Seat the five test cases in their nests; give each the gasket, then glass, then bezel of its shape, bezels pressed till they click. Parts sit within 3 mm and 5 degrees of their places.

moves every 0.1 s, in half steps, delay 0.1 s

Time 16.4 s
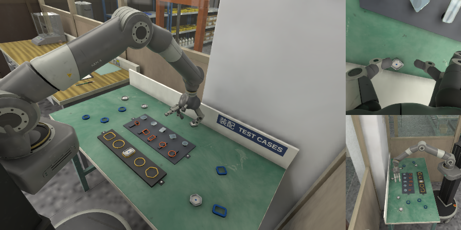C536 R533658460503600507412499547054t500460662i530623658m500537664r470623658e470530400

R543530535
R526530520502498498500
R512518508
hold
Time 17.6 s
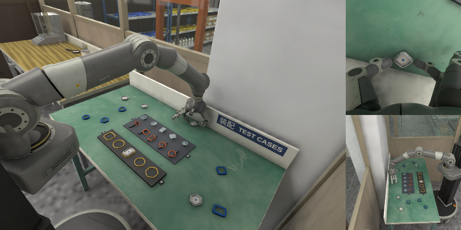C536 R542668467504600508411500545054t500460662i530623658m500537664r470623658e475549404

R500508500t500505496m500495496
R500504500t500505496
Rm500497498
Rt500499501m500501500
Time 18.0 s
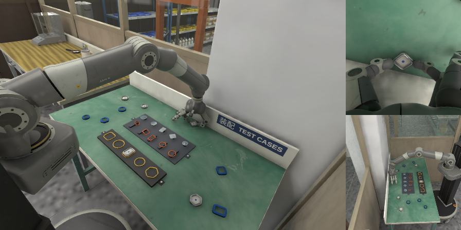C536 R542670467504600508411500545046t500464659i530623658m500533661r470623658e475551405

Rt500498503i500499501m500498499r500499501
Rt500499503i500496504r500496504
Rt500502499i500494505m500496498r500494505
Rt500503497i500493505m500496499r500493505
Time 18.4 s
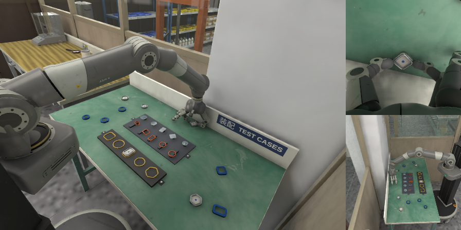C536 R542670467504600508411500545046t500463660i530621660m500532660r470621660e475551405

Ri500494504r500494504
Ri500494505r500494505
Ri500492505r500492505
R500496500
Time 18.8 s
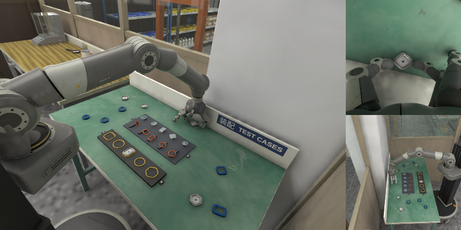C536 R542670467504600508411500545044t500464658i530614666m500532660r470614666e475551405

R500490500i500500499r500500499
R502484498
R500480498
R498476498
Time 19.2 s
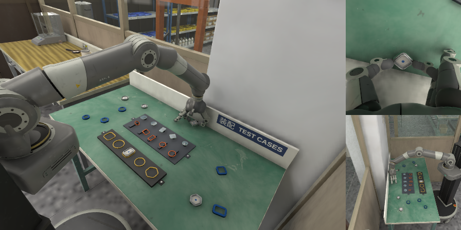C536 R542668467504600508411500545044t500464658i530608670m500532660r470607671e475550404

R498478498
R500488498
hold
R500498500
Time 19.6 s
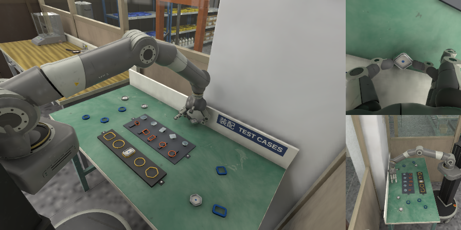C536 R541664466504600508411500545044t500464658i530608670m500532660r470608670e474546404

hold
hold
hold
R500494500
R498486500
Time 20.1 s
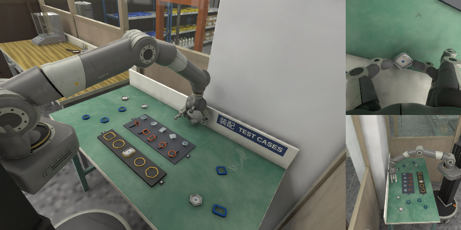C536 R541663466504600508411500545044t500464658i530608670m500532660r470608670e474546404

R491476498500504500500
R481472495500512502500
R468474492500522502500
R457480486498528502500e471448507
